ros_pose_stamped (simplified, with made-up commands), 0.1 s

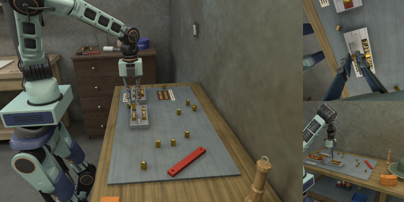R 424 -43 91, 0 0 -100, 100 0 0, 15. Base. Camera 460 -929 517, 5 90 -44, 100 -7 -3
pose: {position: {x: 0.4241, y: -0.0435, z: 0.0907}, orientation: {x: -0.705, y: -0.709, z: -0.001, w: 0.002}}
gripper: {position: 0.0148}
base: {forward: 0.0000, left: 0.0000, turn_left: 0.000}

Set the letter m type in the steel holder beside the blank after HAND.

pose: {position: {x: 0.4247, y: -0.0434, z: 0.0874}, orientation: {x: -0.705, y: -0.709, z: -0.001, w: 0.001}}
gripper: {position: 0.0090}
base: {forward: 0.0000, left: -0.0001, turn_left: 0.000}
